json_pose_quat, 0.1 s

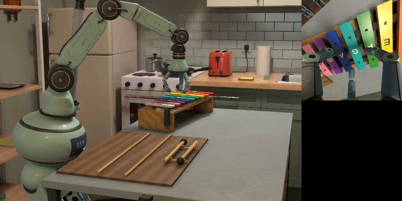R 449 244 143, -2 -2 -100, 88 48 -3, 66, tips 0 -39 142, 36 21 143, -36 21 142. Base. Camera 987 -1745 483, -31 93 -19, 95 32 -1
{"arm": {"position": [0.449, 0.244, 0.143], "rotation": [0.004, -0.508, -0.861, 0.015], "gripper": 0.066, "thumb": [0.000, -0.039, 0.142], "index": [0.036, 0.021, 0.143], "middle": [-0.036, 0.021, 0.142]}, "base": [0.000, 0.000, 0.000]}

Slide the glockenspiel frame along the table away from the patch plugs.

{"arm": {"position": [0.433, 0.244, 0.155], "rotation": [-0.021, -0.447, -0.893, 0.048], "gripper": 0.073, "thumb": [0.000, -0.047, 0.147], "index": [0.041, 0.024, 0.146], "middle": [-0.041, 0.024, 0.146]}}
